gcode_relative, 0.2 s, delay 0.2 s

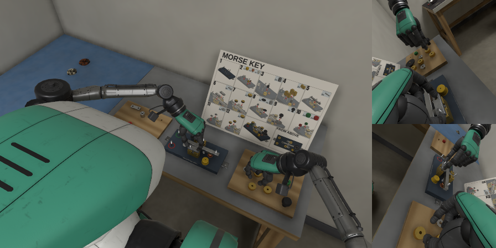R 431 -240 77, 0 0 -100, 23 97 0, 10, tips 16 29 124, 15 65 125, 6 43 74, -10 40 66, -21 39 59. L 463 -2 70, -12 -14 -98, 3 99 -15, 20, tips 15 -23 124, 16 -70 125, 6 -45 63, -10 -42 56, -22 -42 51. Base. Camera -45 -220 849, 58 28 -77, 44 -90 1

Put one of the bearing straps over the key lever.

T1 G91 G1 X0.0 Y0.0 Z0.0 A0.0 B0.0 C0.0 S10.6
T2 G91 G1 X0.7 Y-0.2 Z-2.9 A0.0 B0.0 C0.0 S4.4
